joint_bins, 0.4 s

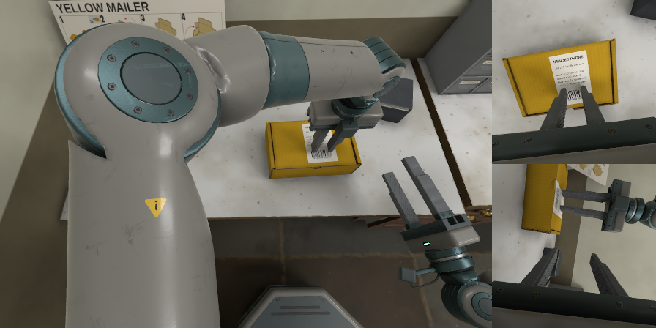R joints 69 39 -119 138 -40 -95 13, 566 -120 140, 98 22 -5, 5 0 100, 70. L joints 104 11 -118 83 107 -67 67, 653 21 93, 0 0 -100, 3 -100 0, 30. Torso joints 679. Base. Camera 382 211 636, 38 1 -92, -1 -100 -1

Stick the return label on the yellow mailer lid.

128 128 128 127 128 129 129 140 122 127 126 127 123 132 130 59 128 128 128 128
